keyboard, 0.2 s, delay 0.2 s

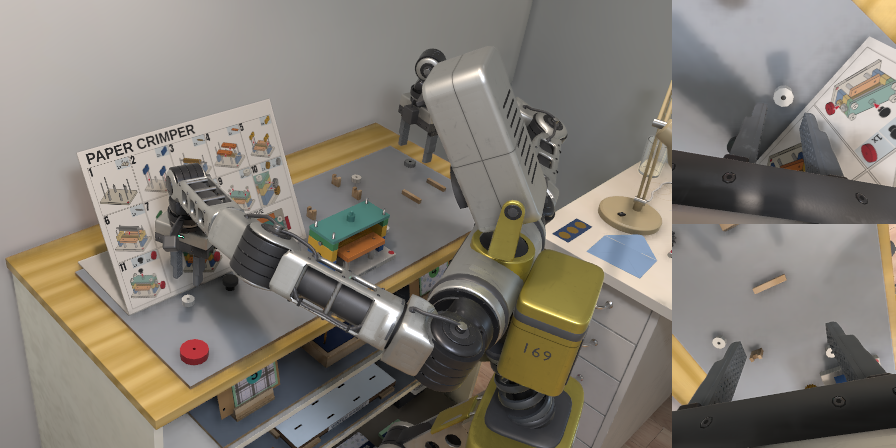R 276 849 1587, 0 100 0, 56 0 -83, 80. L -187 934 1155, 0 100 0, -92 0 40, 34. Base. Camera 1016, 6 56 82, 99 -10 0

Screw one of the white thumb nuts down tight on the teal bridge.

R> d2 w2
